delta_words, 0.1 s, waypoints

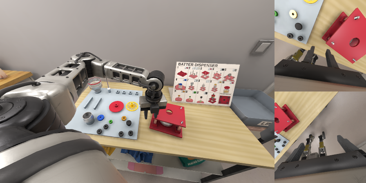R 338 203 60, 0 100 0, 78 0 -63, 110. L 68 387 282, 1 100 0, 99 -1 11, 38. Base. Head 39 39. Camera 533, 0 63 78, 100 0 0

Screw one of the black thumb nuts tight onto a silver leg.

R down 1 tipaway 0 L left 28 down 9 near 5 ccw 4 tipleft 1 B500500500 E499500
